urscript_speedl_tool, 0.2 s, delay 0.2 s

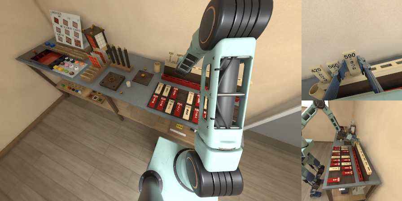R 281 479 681, 37 35 86, 92 -1 -40, 41. Base. Camera 717, 0 85 53, 100 0 0

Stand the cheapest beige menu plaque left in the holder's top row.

speedl(in_tool([-0.027, -0.001, 0.011, 0.00, 0.00, 0.00]), a=5)
rq_move(197)
set_base([0.000, 0.000, 0.00])
